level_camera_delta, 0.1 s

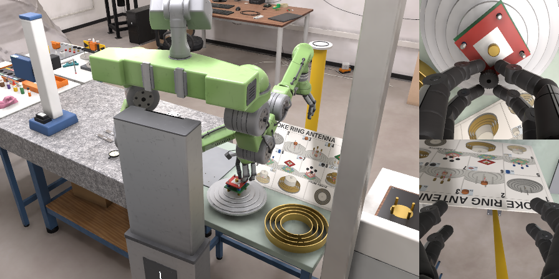R 353 795 1579, 0 100 0, -88 0 47, 100, tips 18 -58 146, 18 58 147, -18 58 147, -18 -58 147. L 128 1015 1421, 0 100 0, -30 0 95, 10, tips 19 14 146, 18 -13 147, -18 -14 147, -18 13 146. Base. Camera 1139, -1 50 86, 100 2 0

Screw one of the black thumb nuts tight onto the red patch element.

R500500500500500500501t500500501i500500500m500500500r500500500 L500499501500438500501t500500500i500499500m500500500r500501500 B500500500
